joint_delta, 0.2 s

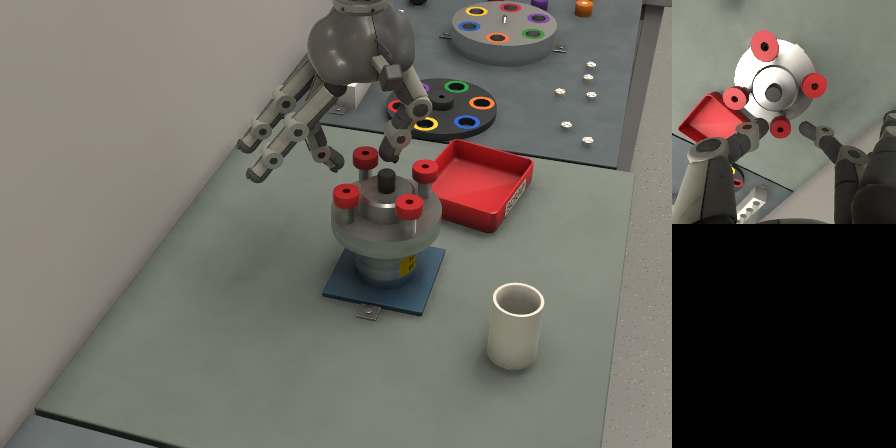R joints 13 21 -1 98 -20 72 -67, 584 -127 152, 0 0 -100, 84 54 0, 41, tips 0 -33 176, 30 125 157, 0 31 178, -30 125 157. Torso joints 666. Camera 325 706 711, 26 -75 -61, -95 -31 -2

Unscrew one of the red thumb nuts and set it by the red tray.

R501499500503501498499499i500500500m500500500r500500500
